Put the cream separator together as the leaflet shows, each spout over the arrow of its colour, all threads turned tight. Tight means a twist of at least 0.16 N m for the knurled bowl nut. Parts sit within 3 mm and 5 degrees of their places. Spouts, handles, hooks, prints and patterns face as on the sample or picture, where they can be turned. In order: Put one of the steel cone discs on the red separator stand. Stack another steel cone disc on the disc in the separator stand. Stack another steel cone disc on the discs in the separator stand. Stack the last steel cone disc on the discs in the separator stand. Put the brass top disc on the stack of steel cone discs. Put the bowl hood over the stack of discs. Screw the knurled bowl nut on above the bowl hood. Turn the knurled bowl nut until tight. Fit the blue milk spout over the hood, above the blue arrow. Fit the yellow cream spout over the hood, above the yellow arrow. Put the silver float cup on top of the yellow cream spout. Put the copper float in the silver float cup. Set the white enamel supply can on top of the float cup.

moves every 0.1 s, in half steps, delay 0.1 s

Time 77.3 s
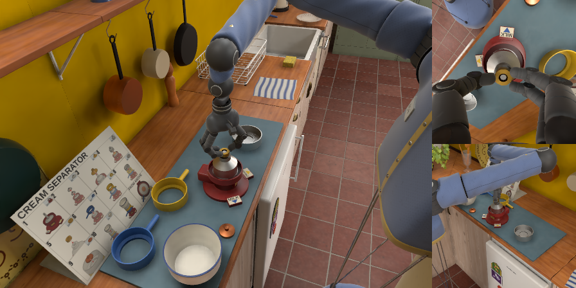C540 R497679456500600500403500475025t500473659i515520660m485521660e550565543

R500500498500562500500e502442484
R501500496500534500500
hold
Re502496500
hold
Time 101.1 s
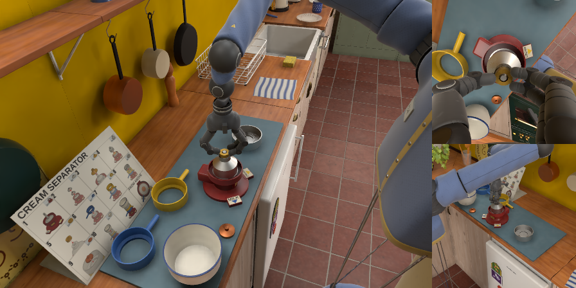C540 R498680456500600500600500501025t500474658i515520660m485521660e550547537

R501498494500598500500e501522511
R501498494500600500500
R501498494500598500500
R501498494500598500500e500522508
R501498494500598500500
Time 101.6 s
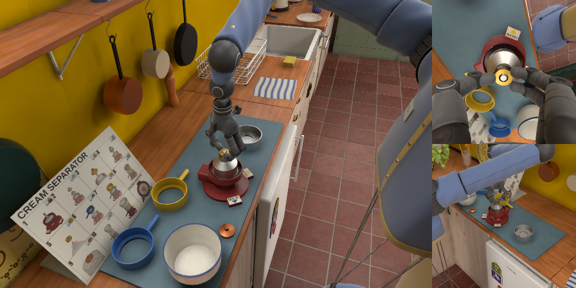C540 R498680456500600500562500421025t500474658i515520660m485521660e550553540

R501498494500600500500
R501498496500594500500e502522509
R501498496500586500500
R501498496500570500500
R501498496500554500500e500504500
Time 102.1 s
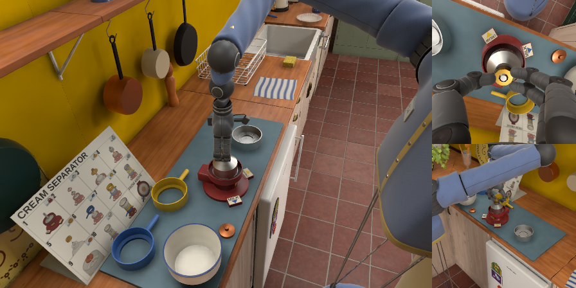C540 R498680456500600500481500402025t500474659i515520660m485521660e550557541

R501498496500534500500e499486494
hold
hold
R501498496500508500500
R501498496500540500500
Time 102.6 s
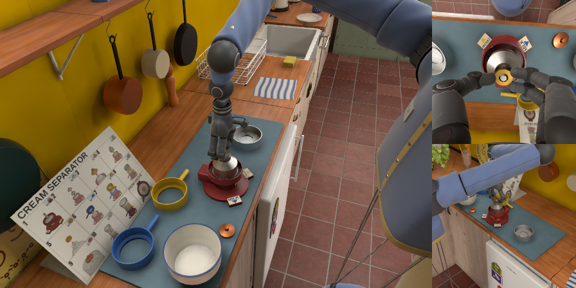C540 R498680456500600500461500408025t500474659i515520660m485521660e550556540

R501498496500574500500e502516507
R501498496500566500500
hold
R501498496500506502500
hold
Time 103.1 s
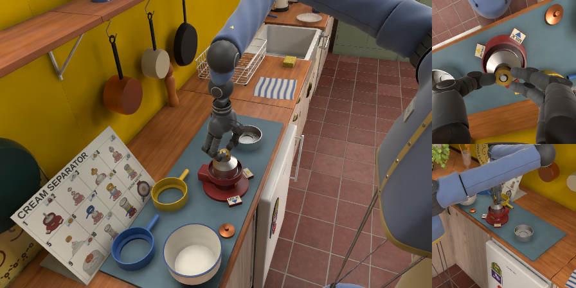C540 R498680456501600500428500431025t500474658i515520660m485521660e550558541

R501498496500502500500
R501498496500518500500e499494496
R501498496502540500500e500472492
R501498496502538500500
R501498496500520500500
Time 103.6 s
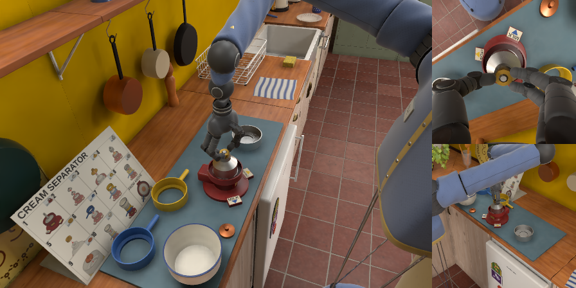C540 R498680456500600500417501445024t500474658i515520660m485521660e549555540

R500498498
hold
hold
R500498498500508502500
R500498498500520502500e503502503
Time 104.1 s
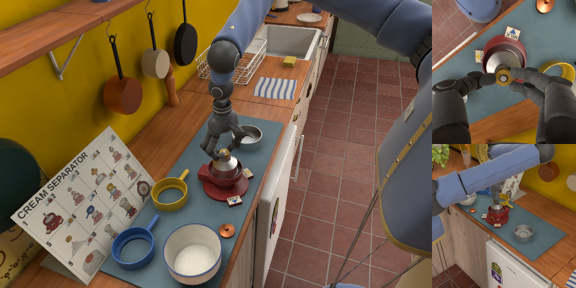C540 R498680456501600500414501449024t500474658i515520660m485521660e549554540

R500498498500520500500
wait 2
R500500498t500513494i500490495
Rt500506498i500495498m500494498
Rt500499500i500501500m500501500
R500496498t500498500i500502500m500502500
R500484498500502502500t500497500i500503500m500504500
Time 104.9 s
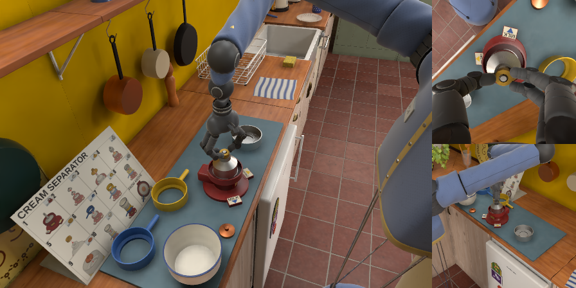C540 R498680456501600500410501456024t500474658i515520660m485521660e550554539

R501468496t500495500i500507500m500506500
R495444488t500490502i500515502m500513502
R481430477t500488510i500521515m500520515
R454448454t500478518i500521516m500520516e471474460
R432478432502498500500t500476514i500524512m500524512e444486435
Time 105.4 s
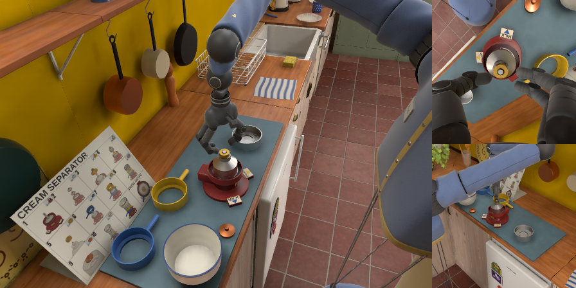C540 R495670454499600500410499457050t500463662i515535666m485536666e551549539

R419502420t500474507i500524505m500523504e430504423
R417514420500496500500t500475502i500528502m500528502e431516421
R420520423t500478500i500524500m500524500e435520420
R422520425500498502500t500486500i500517500m500516500
R422518423500496502500t500492500m500508500
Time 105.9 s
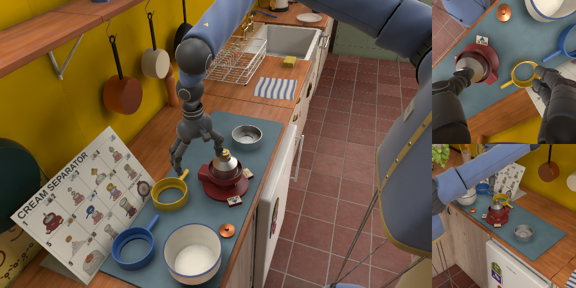C540 R475670435501600500411501455131t500423677i515576679m485576679e533548518

R422518423t500494500i500503500
R421518421499496504500m500501500e448524409
R419518420t500499500e452522404
R418518422501496502500e455528400
R420520425e457532397
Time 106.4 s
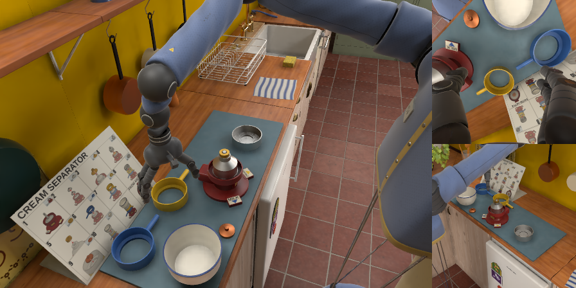C540 R452675415500600500412500453149t500413677i515584678m485584678e519554493

R418520422499498504500e462532394
R420522423499498504500e467536391
R425536428e470548390
R433552436501498502500
R452568453
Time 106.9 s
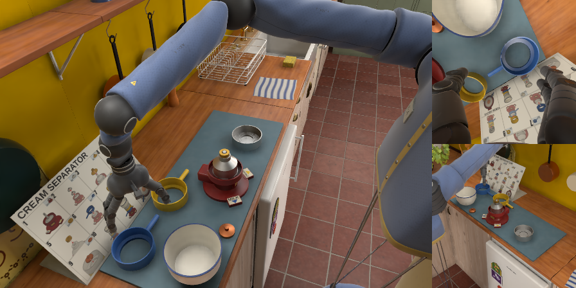C540 R431682395501600500413501451148t500414677i515584678m485584678e509563463

R469578468
R485566486499498504500
R499546498
R503520503
hold
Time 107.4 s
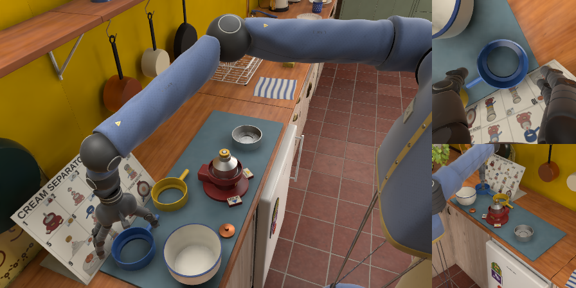C540 R422699387500600500414500449148t500414677i515584678m485584678e505577449

R502498500
hold
hold
hold
R502498500
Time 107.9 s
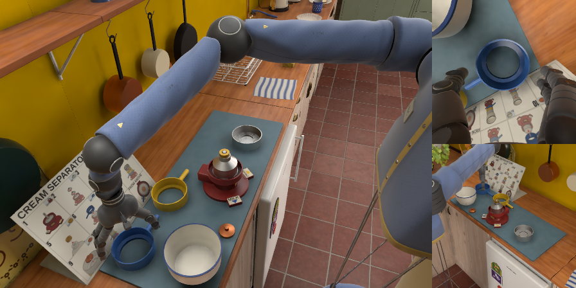C540 R422701387500600500414499449148t500414677i515584678m485584678e505578450

R503498503
hold
hold
hold
R505510495t500505500i500496500m500496500
R508524492e498518481
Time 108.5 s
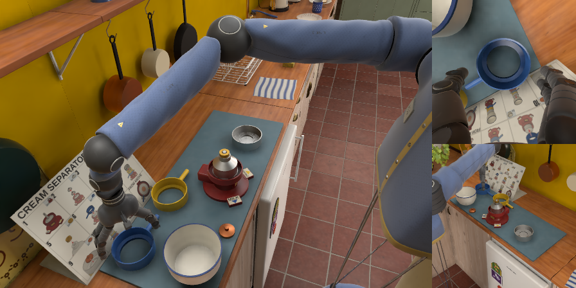C540 R422701388499600500414499449148t500414677i515584678m485584678e505578450

R508532492i500496500m500496500
R506528493t500502499i500496499m500496499
R505520497t500502499i500496499m500496499
R504514499t500502500i500496500m500496500
R502506499t500503500i500495500m500495500
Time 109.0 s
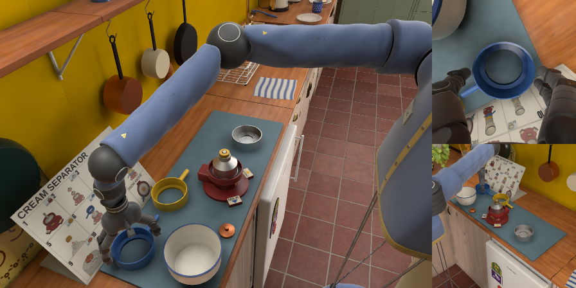C540 R423707387500600500414500449136t500420677i515578678m485578678e505582449

Rt500504500i500494500m500494500
R502498499t500504500i500495500m500495500
Rt500503500i500494500m500495500
Rt500501501i500498501m500498501
Rt500506501i500495501m500495501
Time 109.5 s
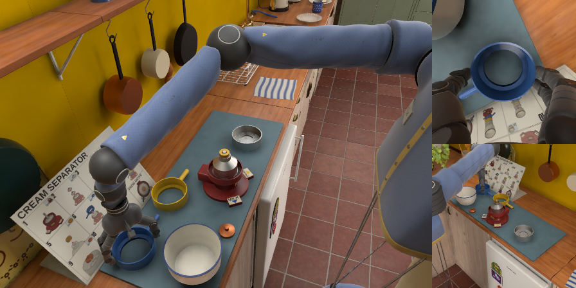C540 R423709387500600500414500449125t500423677i515570678m485570678e505583449

Rt500512502i500492501m500491501
Rt500513502i500490501m500490501
Rt500514502i500488501m500488501
hold
R502496499500500498500t500514501
R502488499
R502474499
R503450503502496500500
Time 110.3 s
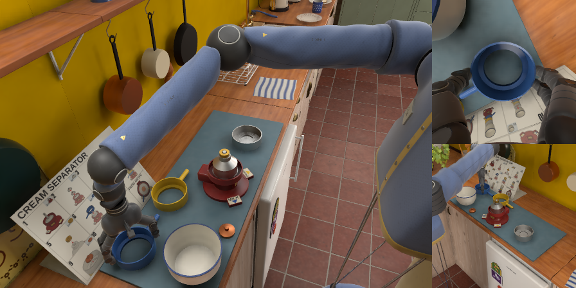C540 R424708386501600500414501449122t500425677i515569678m485569678e505582448

R510432509502486500500
R522416520500462500500
R537412534500440498500e517410541
R552420550500422498500e523402555
R566436559500410498500e529406565
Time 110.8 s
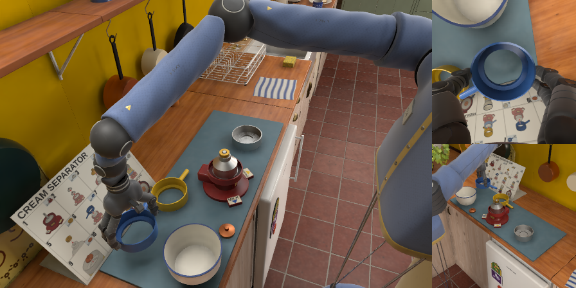C540 R429689392500600501436500424122t500425677i515569678m485569678e508566456

R569450564499402498500e533412566
R569460564499400496500e536418556
R567464562501400496500e536424546
R564466557500400498500e538426538
R562466557500400498500e539426532
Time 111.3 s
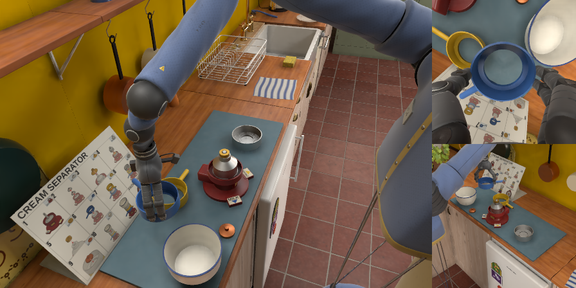C540 R447677409500600501521501402122t500425677i515569678m485569678e517541473

R560468556501400496500e543428527
R561466554501400496500e544430523
R561468554500400498500e547430520
R559466554500400498500e547432518
R561466554500400498500e548436516
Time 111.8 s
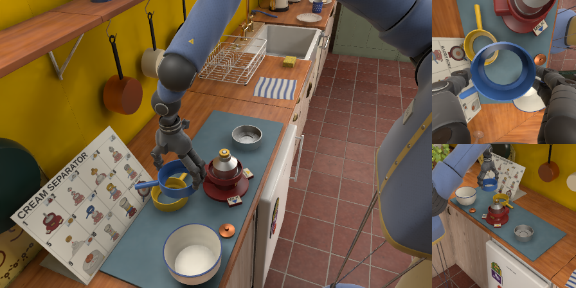C540 R463670424500600501592500460122t500425677i515569678m485569678e530519481

R561466554500400498500e552436515
R565466555500400498500e554438513
R566464558499404498500e558440514
R568462560499406498500
R571462565500410498500
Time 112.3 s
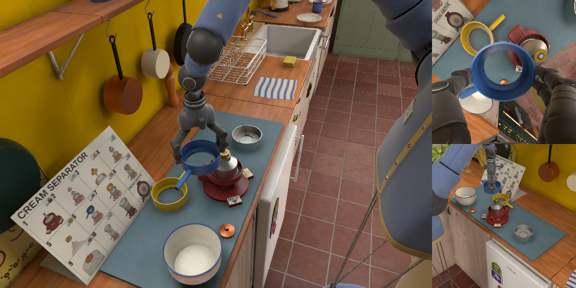C540 R480661440500600500587500549122t500425677i515569678m485569678e546500485

R571466565500416498500e562458534
R566498559500424498500e538492557
R557536551500438498500e506534576
R536570529500462498500e472578588
R512582509e455608592
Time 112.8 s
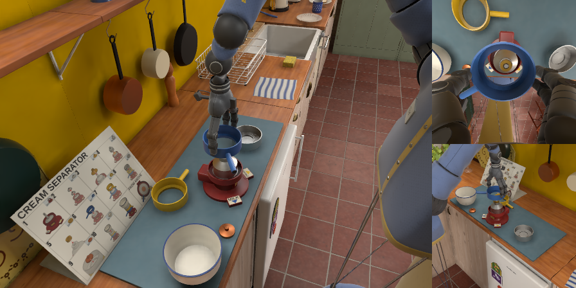C540 R497662456500600500536500593122t500425677i515569678m485569678e559494498

R502572499e456606578
R501548494e470584556
R506520493e486550534
R505504495e494522515
Re497508503
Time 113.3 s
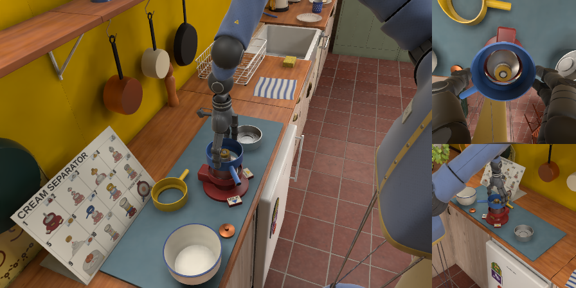C540 R498676456501600500534500594122t500425677i515569678m485569678e551515515

hold
hold
hold
hold
R501496496
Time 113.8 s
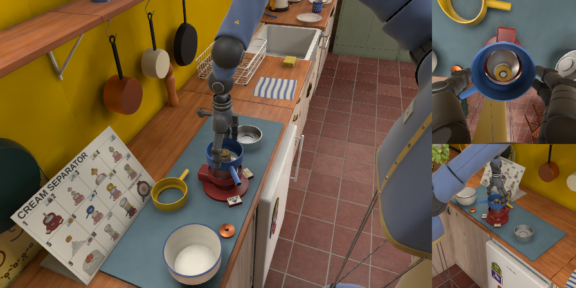C540 R498677456501600500534499594122t500425677i515569678m485569678e551516515

hold
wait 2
R500512498e491534520
R499528498e483562537
R500540498e481576543
R500540498e482574539
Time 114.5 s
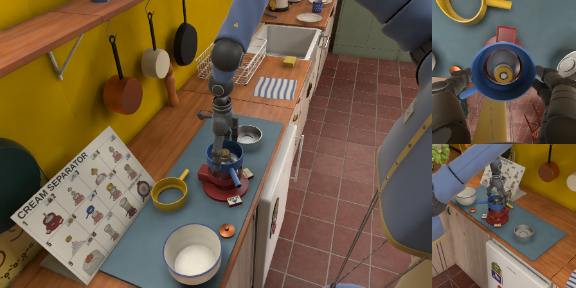C540 R498679456501600500534499594122t500425677i515569678m485569678e549521519

R503530497e487564530
R503516497e493544521
R503510495e495538519
R501506494e497534520
R500504498e499522512
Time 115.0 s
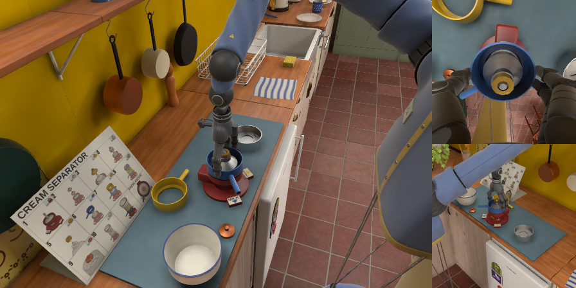C540 R497687456501600500534499594122t500425677i515569678m485569678e546535526

Re501512506
hold
hold
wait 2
R503496497
R503496495
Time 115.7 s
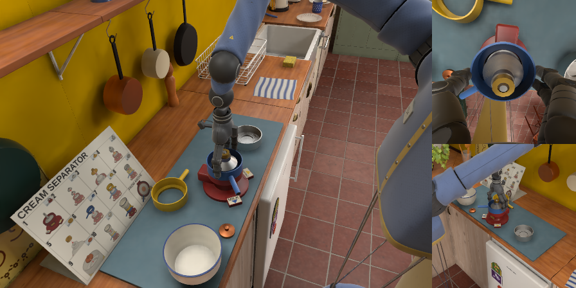C540 R497688456501600500534500594122t500425677i515569678m485569678e546538527

hold
hold
hold
R502494499e502512509
Re504520517
R500494500e503526519
